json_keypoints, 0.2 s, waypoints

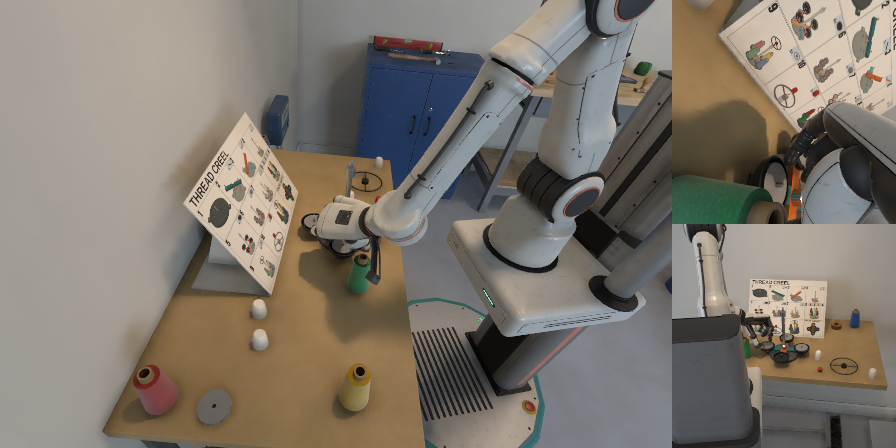R 460 -134 54, -27 -45 -85, 85 -53 1, 32, tips 20 30 163, 23 103 165, 9 63 97, -14 59 86, -30 57 78. Base. Camera 634 458 666, -18 -72 -66, -98 18 8
{"arm": {"points": [492.4, -80.1, 156.2, 437.6, -119.8, 53.7, 481.8, -147.5, 54.0], "thumb": [20.3, 29.5, 162.7], "index": [22.5, 103.4, 164.9], "middle": [8.7, 62.6, 97.1], "ring": [-14.2, 58.8, 86.3], "little": [-30.5, 57.1, 78.4]}, "base": [0.0, 0.0, 0.000]}

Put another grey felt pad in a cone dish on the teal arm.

{"arm": {"points": [492.6, -80.5, 158.3, 437.7, -120.3, 55.9, 481.8, -147.8, 56.2], "thumb": [20.3, 29.9, 162.7], "index": [22.5, 103.7, 165.1], "ring": [-14.7, 58.5, 86.6], "little": [-29.9, 57.0, 78.5]}, "base": [0.1, -0.1, 0.000]}
